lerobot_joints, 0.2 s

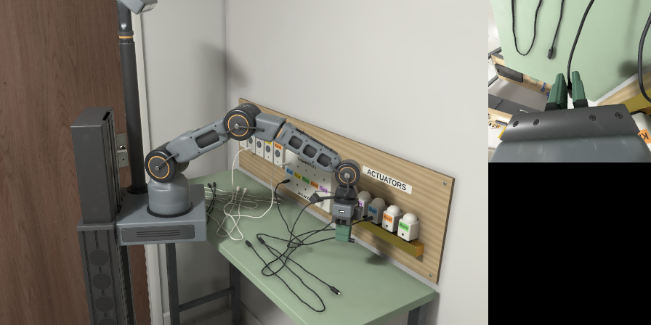R joints 27 52 65 -11 63 8, 570 -298 140, -6 -16 -98, 50 85 -17, 12. Torso joints 576. Base. Camera 158 -1516 837, 10 93 -35, 99 -10 0
{"j1.pos": 27.1, "j2.pos": 52.2, "j3.pos": 64.5, "j4.pos": -11.2, "j5.pos": 62.5, "j6.pos": 8.5, "grip.pos": 12, "t1.pos": 576.2, "forward.pos": 0.0, "left.pos": 0.0, "turn_left.pos": 0.0}

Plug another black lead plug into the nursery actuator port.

{"j1.pos": 25.7, "j2.pos": 51.0, "j3.pos": 64.8, "j4.pos": -15.0, "j5.pos": 59.9, "j6.pos": -5.1, "grip.pos": 0, "t1.pos": 576.2, "forward.pos": -0.1, "left.pos": 0.0, "turn_left.pos": 0.0}
